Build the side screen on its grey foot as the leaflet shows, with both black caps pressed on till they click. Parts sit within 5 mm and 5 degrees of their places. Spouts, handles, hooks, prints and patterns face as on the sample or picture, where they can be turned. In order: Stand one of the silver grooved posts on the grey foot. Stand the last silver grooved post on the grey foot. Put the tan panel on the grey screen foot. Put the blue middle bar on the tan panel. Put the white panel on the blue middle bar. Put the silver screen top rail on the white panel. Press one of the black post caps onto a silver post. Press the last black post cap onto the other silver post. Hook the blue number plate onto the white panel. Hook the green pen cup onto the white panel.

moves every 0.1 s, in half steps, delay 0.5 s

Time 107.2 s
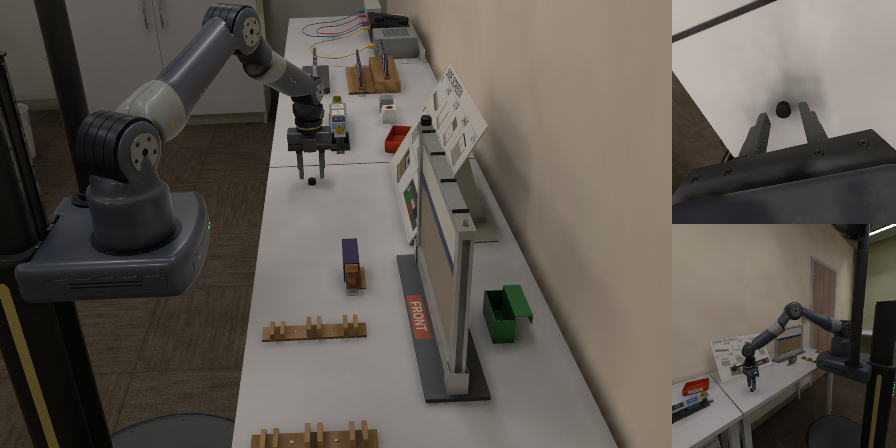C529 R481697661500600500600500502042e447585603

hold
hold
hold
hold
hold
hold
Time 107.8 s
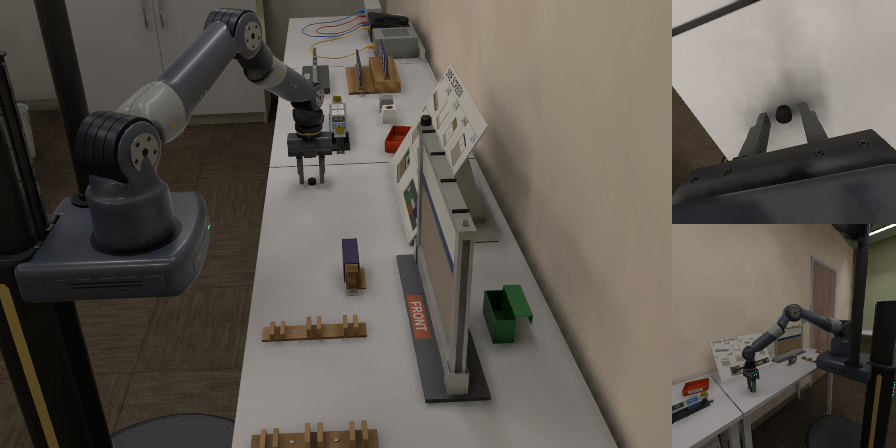C529 R480700661500600500600500502040e447588604

hold
R500480498
R500462496
R502454486
R508452469
R515444444
R521438423
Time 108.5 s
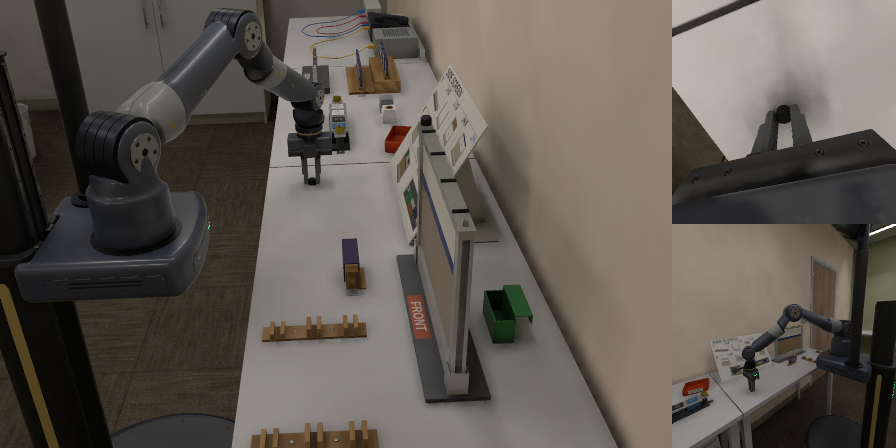C529 R480700661500600500600500502019e447588604

R523436412
R523436410
R525436408
R525440408
R525440406
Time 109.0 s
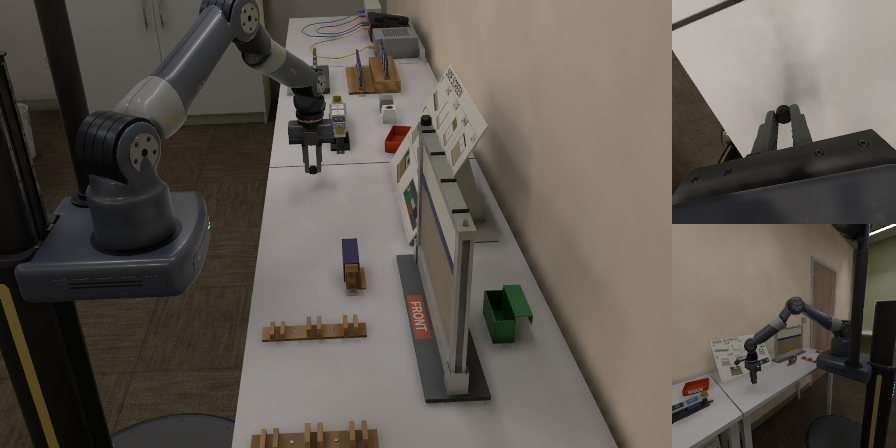C529 R482690657501600500600499502019e447576598

R523440407
R523442407
R525444406
R524442402
R522444405
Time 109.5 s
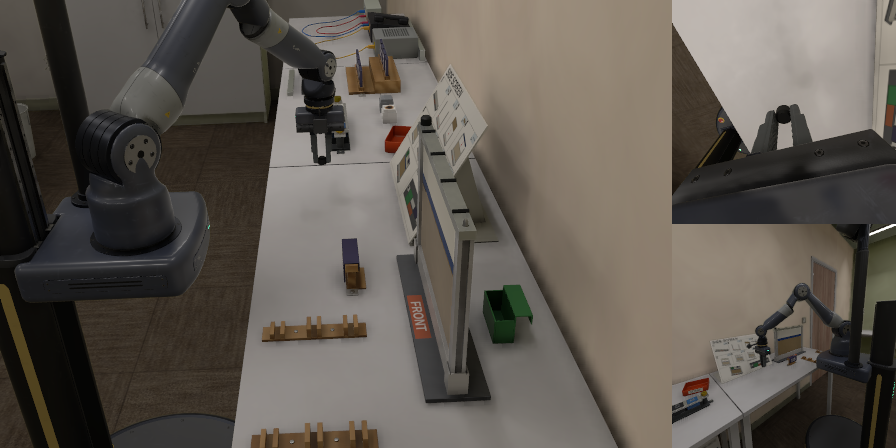C529 R489671631501600501600499502019e448556582

R522446405
R522448405
R524448402
R522452399
R522456397
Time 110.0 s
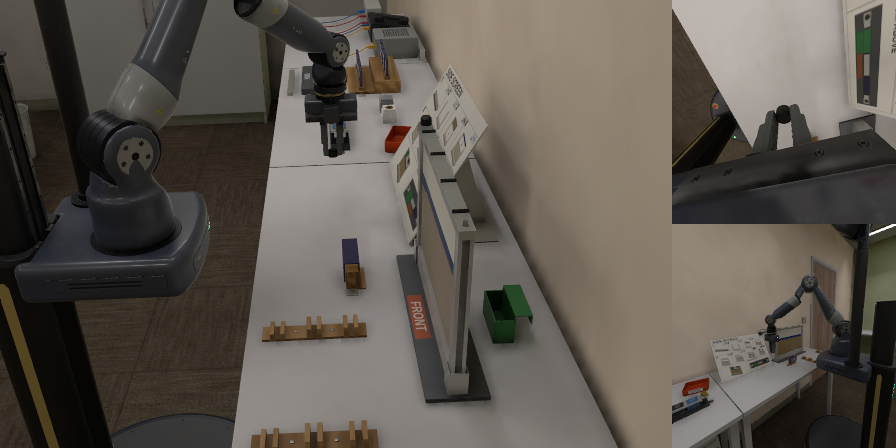C529 R496656605501600501600499502019e446543563

R524462398
R526464398
R527466396
R529470396
R533472395
